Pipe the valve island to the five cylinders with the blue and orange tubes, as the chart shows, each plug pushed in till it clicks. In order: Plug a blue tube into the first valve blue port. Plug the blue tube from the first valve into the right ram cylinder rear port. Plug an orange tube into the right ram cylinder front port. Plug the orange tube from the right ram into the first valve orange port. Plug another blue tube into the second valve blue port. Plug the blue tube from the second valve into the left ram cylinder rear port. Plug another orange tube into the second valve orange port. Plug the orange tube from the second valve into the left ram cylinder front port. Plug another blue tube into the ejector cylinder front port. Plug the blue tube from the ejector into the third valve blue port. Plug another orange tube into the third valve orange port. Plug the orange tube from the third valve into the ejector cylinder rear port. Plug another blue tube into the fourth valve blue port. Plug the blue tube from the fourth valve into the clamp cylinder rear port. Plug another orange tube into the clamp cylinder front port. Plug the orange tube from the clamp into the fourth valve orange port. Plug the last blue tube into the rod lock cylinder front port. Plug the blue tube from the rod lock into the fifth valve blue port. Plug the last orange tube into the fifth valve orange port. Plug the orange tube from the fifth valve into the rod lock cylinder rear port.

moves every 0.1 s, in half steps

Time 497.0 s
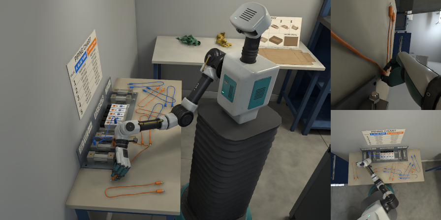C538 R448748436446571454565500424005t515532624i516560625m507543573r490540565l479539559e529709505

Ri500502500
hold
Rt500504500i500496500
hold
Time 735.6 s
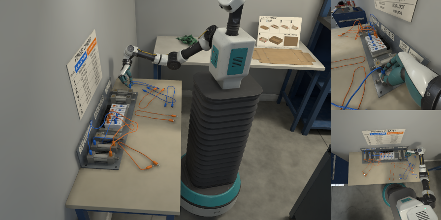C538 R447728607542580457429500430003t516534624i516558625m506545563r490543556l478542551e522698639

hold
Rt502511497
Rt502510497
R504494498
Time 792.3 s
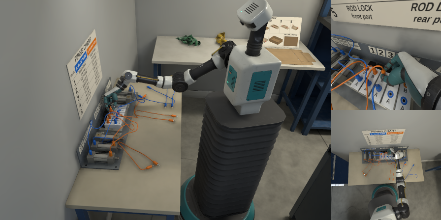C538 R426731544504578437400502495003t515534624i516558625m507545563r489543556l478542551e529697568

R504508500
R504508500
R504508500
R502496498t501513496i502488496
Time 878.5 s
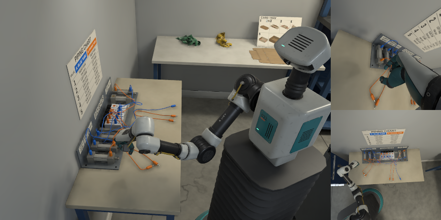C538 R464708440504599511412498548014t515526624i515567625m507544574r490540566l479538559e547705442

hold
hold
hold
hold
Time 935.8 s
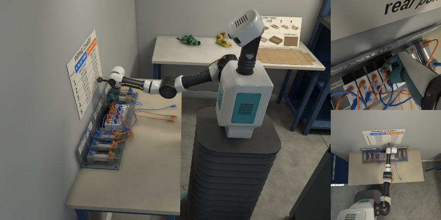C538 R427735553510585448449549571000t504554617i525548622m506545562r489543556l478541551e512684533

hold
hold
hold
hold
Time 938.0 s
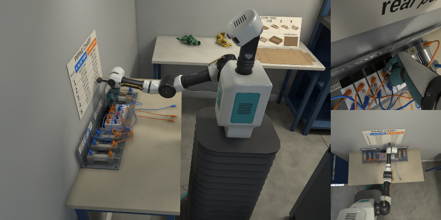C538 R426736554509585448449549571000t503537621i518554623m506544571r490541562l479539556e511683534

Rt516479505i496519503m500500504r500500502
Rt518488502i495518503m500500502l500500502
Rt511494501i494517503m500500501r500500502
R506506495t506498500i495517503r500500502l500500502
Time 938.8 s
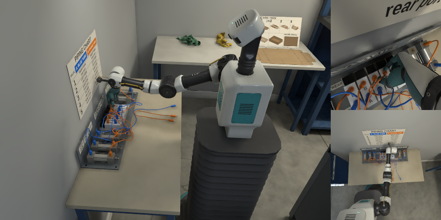C538 R426734553509585448449549571014t521524625i515562624m506544574r490541566l478539559e511683533

Rt496505500
Rt496504499i495520502
R504502502t497501499i495523501
R507488505t497500499
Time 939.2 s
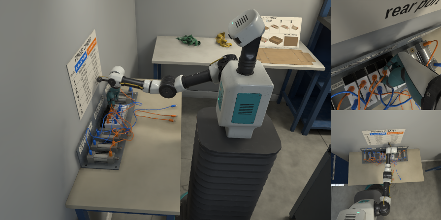C538 R426734553509585448449549571013t516528624i515566625m506544574r490541566l478539560e511683533

R517460512502500498500t498499500i495523501
R532426521506500497500
R556408532517496492500i499502500
R583416543537490486500i502485499
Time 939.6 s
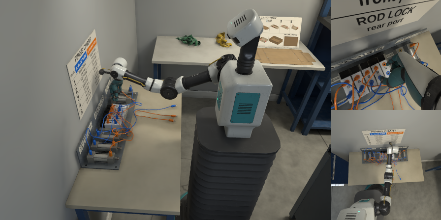C538 R434721559513589455450545574022t515527624i512583627m507544574r490541566l478539560e514687536

R606444549552486478500i502482499
R619470553561484473500i502487499
R624488551565484471500
R628494546565486469500
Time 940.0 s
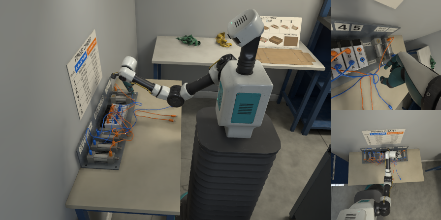C538 R458716571531595496447520583014t515527624i515568626m507544574r490541566l478539560e523699534

R633500538561490465500
R638506527556494464500
R636524513548498462500
R633542501540502461500
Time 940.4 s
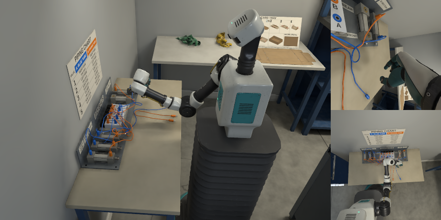C538 R485719577551581530447502585014t515527624i515567626m507544574r490541566l478539560e539713530

R626562494530508462500
R618578489523512467500
R605582488517512474500
R588576492512510481500
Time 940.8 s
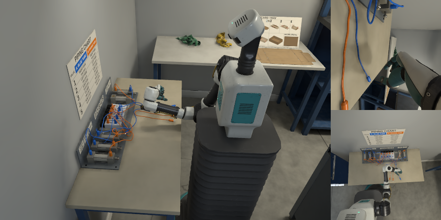C538 R508733576568564536453500588014t515527624i515567626m507544574r490541566l478539560e558723526

R564560497507508487500
R540540500
R520522500500502496500
hold
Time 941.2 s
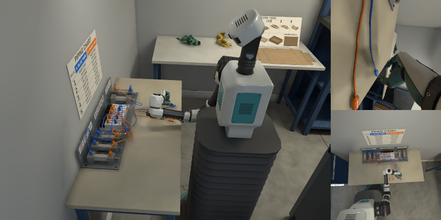C538 R515741576572560535456501590014t515527624i515567626m507544574r490541566l478539560e567725526

hold
R500496498
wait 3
R500498498
hold
hold
R500498498
hold
hold
R508504503
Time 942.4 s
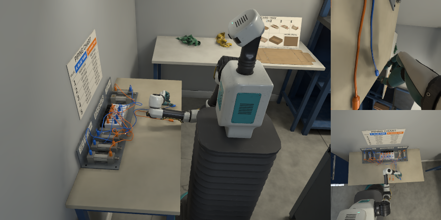C538 R515741576572560535456501590014t515527624i515567626m507544574r490541566l478539560e567725526

R517514508502500502500
R523522511
R521522510
R515520506
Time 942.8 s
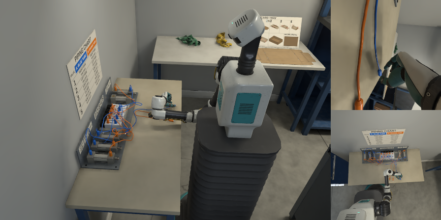C538 R519745579572560536456500590014t515527624i515567626m507544574r490541566l478539560e572725527

R508516503
R502514500
R500512498
hold
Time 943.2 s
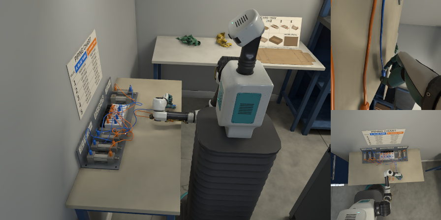C538 R519749579572560536456500590014t514527624i515567626m507544574r490541566l478539560e573726528

Rt501500500
R502500498
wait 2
R502498498t502499500
R502496498t502504500i501494500
Rt501504500
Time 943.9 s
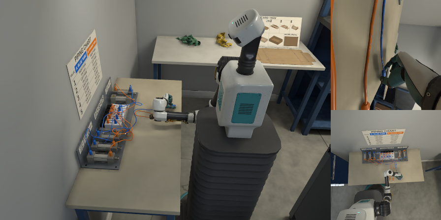C538 R520749579572560536456500590011t515528624i515565626m507544574r490541566l478539560e573726528

Rt501504500i501494500
Rt500504500i500494500
Ri501493500
Rt500504500i501493499
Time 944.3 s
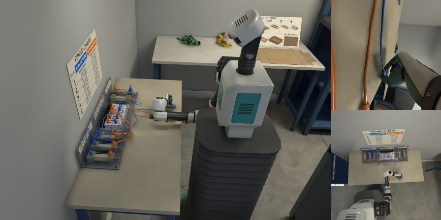C538 R520749579572560536456500590005t515532624i515559626m506544574r490541566l478539560e573726528

Rt501500500i500496499
Rt501509497i502489496m500500499r500500499l501500499
Rt502518493i504481492m500500497r500500497l501500497
Rt503524490i505476489
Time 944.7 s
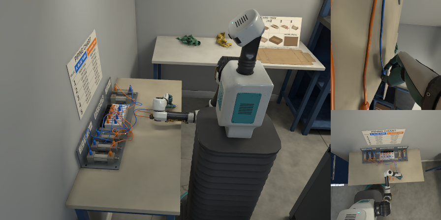C538 R520748579572560536456499590002t515534624i517557626m506544572r491541564l479539558e573726528

R500498498t502523491m500500497r500500497l501500497
Ri504476489m500500497r500500497
Rt502520493i504479491m500500497l500500498
Rt502513496i503485495m500500497r499500497l500500498
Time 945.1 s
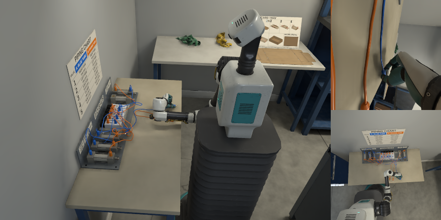C538 R520749579572560536456500590002t515534624i516557625m507544568r491540560l479539555e573726528

Rt502510497i502489496m500500497l500500498
Rm500500497r500501497l500501498
Rt502513496i502487495m500500497l500501498
R498492500t502511497i502489496m500500497r500501498
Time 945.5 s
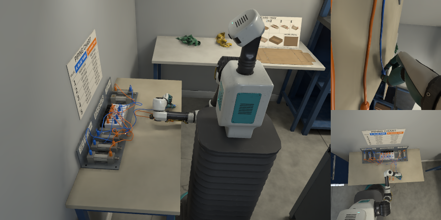C538 R520748579572560536456500590003t515533624i516557626m507544565r490541557l479540552e573726528

R498484502500498500500m500501498r499501499l500501499
R493466509500496500500
R490448517500492500500r500501499l500501499
R485432528502486500500
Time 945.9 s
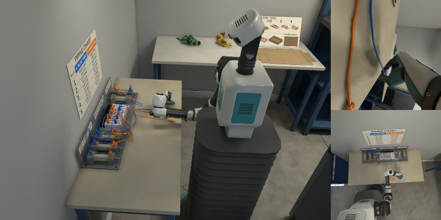C538 R518741582570560538452500588003t515533624i517557626m507545563r490542556l478541551e572725530

R484428538502478498500
R483428548502474498500
R484434556502474496500
R487438562504478498500t502514496i501487496r500501500
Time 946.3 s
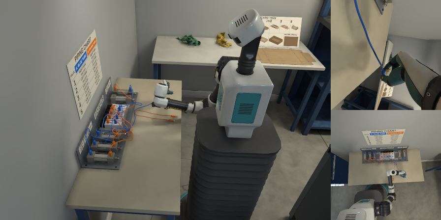C538 R514728593564558550438500579003t515533624i517557626m507545563r490542556l478541551e573723540

R489442568504482498500t502516494i502485494
R494448571502488498500t503518494i503482493
R496452573502492498500t502515495i503484494
R498456571502494500500t502513496i502487495m500500499
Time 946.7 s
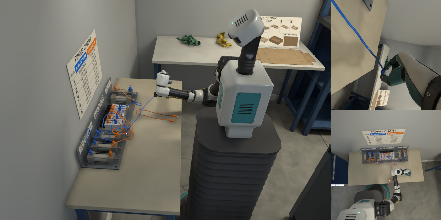C538 R513718608561556556432500574003t516534624i517557626m507545563r490543556l478541551e574716557

R499464561502496500500t502510497i501490496
R499472546
R499480530
R500488514
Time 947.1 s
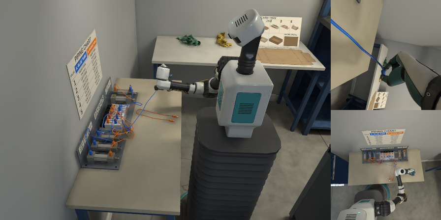C538 R513714617560556557431500573003t516534624i517557626m507545562r490543556l478541551e576709568

R500494504
hold
R500496498
hold
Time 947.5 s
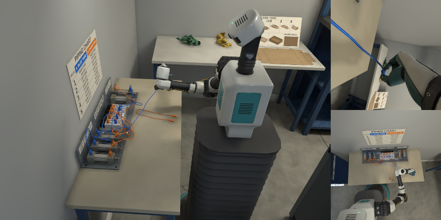C538 R513714617560556557431500573003t516534624i517557626m507545562r490543556l478541551e576708569

hold
hold
hold
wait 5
R503498506502500498500
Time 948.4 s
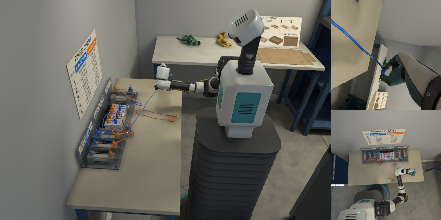C538 R513714617560556557431500573003t516533624i517557626m507545562r490543556l478541551e576708569

R508500513
R511502523504502498500
R513504527504504498500
R513504529504504496500
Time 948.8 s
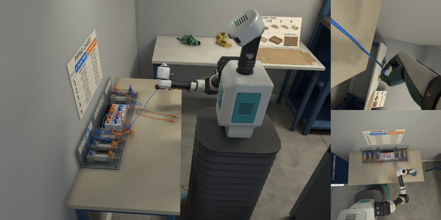C538 R515715622562553557433500574003t516533624i517557626m507545562r490543556l478541551e578706572

R513504529504504496500
R513502529504502496500
R513502527504502498500
R510502519502502498500
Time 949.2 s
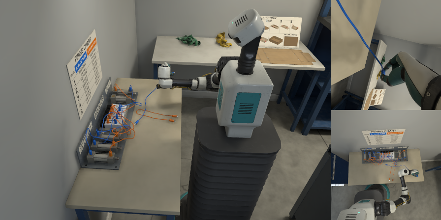C538 R518716628565551557434500575003t516533624i517557626m507545562r490543556l478541551e580702576

R505500511502502498500
R502498504
hold
hold
hold
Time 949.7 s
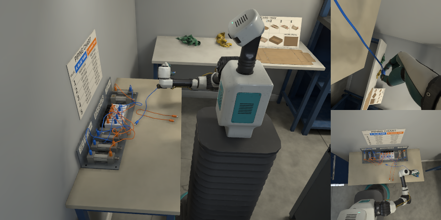C538 R518716629565550557434500575003t516533624i517557626m507545562r490543556l478541551e581701577

R505498508500502500500
R514502519498504502500
R526506537498508502500
R530506551496512504500
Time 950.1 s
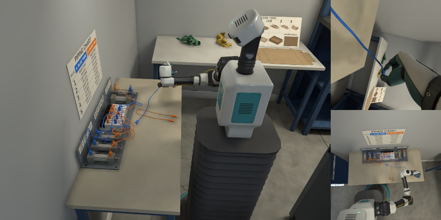C538 R522717635567551554437500578003t516533624i517557626m507545562r490543556l478541551e583697581

R503496544491514511500
R467484526488514519500t502512496i501489496
R435474497486510522500t502515495i501486495
R419470477486506520500t502511497i501490497
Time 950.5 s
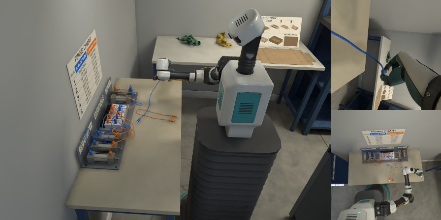C538 R515715638564563543444500583003t516534624i516557626m507545562r490543556l478541551e577695582

R414468467488504517500t501511497
R414468465490504517500
R417470463488502521500t501510497
R421472460487502524500
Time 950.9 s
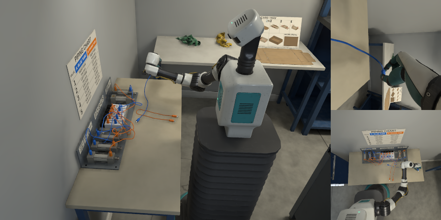C538 R497710631556575536446500584003t516534624i516558626m507545562r490543556l478541551e557700573

R427474456485502530500
R432476451482504534500
R440480448480504536500
R444482448480504536500
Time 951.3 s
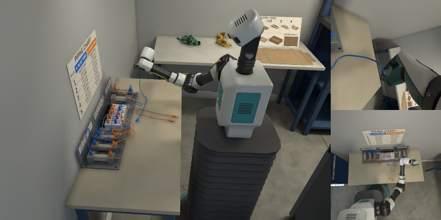C538 R483707622538589524449499586003t516534624i516558626m507545562r490543556l478541551e546699568

R448484449480504536500
R450486449480504538500
R450486449480504540500
R452488449482504540500
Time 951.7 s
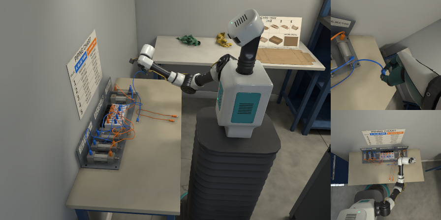C538 R471706611514598511452497588003t516534624i516558626m507545562r490543556l478541551e544699566

R452488449482504538500
R452492449482504538500
R455498453482504538500
R461506456482504540500
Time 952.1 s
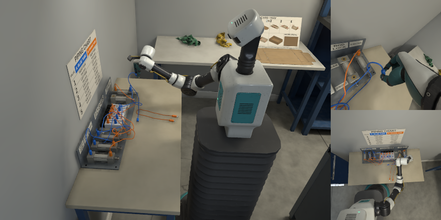C538 R461705602488599499455496589003t516534624i516558626m507545562r490543556l478541551e544701564

R465514460482504540500
R470522463482504540500t500511496i501487495
R472530467484506540500t500510497i501489496
R474538469484506540500t500512496i502488496
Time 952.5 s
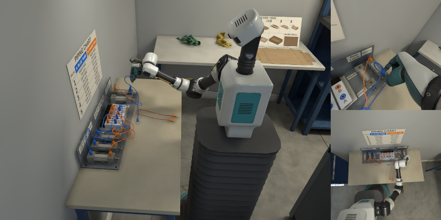C538 R453710594461591489460494591003t516534624i516557626m507545562r490543556l478541551e551705563

R476554468484506538500t501515495i502486495
R481566472486504534500t501512496i502488496
R486570479491504525500t501514495i502486495
R492560487496502515500t502516494i503483493
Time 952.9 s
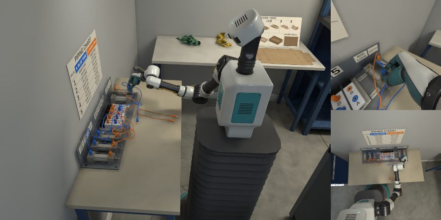C538 R448723589443580483464494593002t516534624i516557626m507545562r490543556l478541551e560712559

R497544492499502508500t501514496i502485495
R500528496t501510497i502489496
R500512498500500502500
hold
